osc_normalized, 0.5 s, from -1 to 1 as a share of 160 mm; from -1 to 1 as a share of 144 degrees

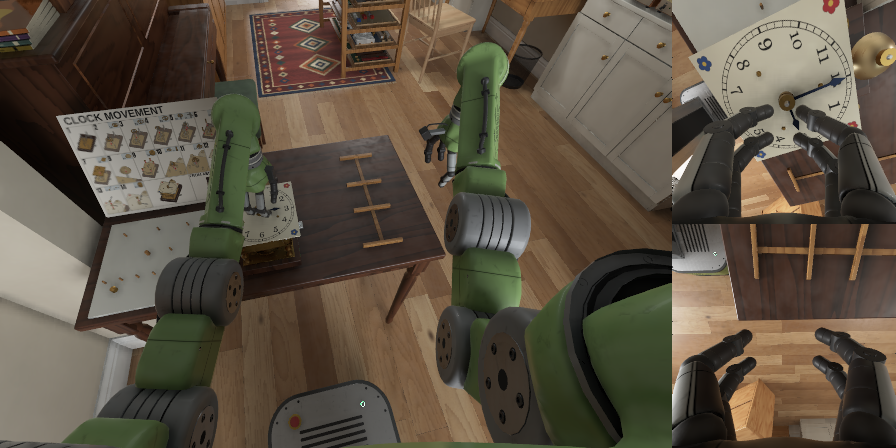R 571 -395 213, 0 0 -100, 100 0 0, 70, tips 19 -43 147, 18 43 147, -18 43 147, -18 -43 147. L 591 63 168, 0 0 -100, 92 -39 0, 24, tips 19 20 146, 18 -20 147, -18 -20 147, -18 20 147. Base. Camera 105 -17 747, 55 -12 -82, -21 -98 0

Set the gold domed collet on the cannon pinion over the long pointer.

[0.000, 0.000, 0.000, 0.000, 0.000, 0.000, -0.10, 0.000, 0.000, 0.000, 0.000, 0.000, 0.000, 0.000, 0.000, 0.000, 0.000, 0.000, 0.000, 0.004, -0.001, 0.087, 0.000, 0.000, 0.000, 0.62, 0.000, 0.007, -0.003, 0.000, 0.000, 0.000, 0.000, -0.007, -0.002, 0.000, 0.000, 0.000, 0.000, 0.000, 0.000]
